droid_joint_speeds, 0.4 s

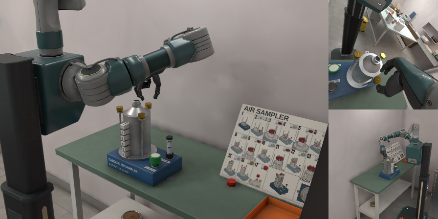R joints 109 33 -115 87 -35 76 86, 485 -49 287, 0 0 -100, -68 73 0, 38, tips 15 21 124, 24 73 125, 6 74 125, -10 40 66, -21 39 59. Torso joints 722. Base. Camera -692 -896 772, 78 51 -35, 55 -84 -1

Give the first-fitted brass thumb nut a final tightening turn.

[-0.06, 0.00, -0.08, 0.03, -0.03, -0.12, -0.07, 0.67, 0.000, 0.013, 0.000, 0.000, -0.014, 0.000, 0.003, -0.013, 0.000, 0.000, 0.000, 0.000, 0.000, 0.000, 0.000, 0.000, 0.000, 0.000, 0.000]
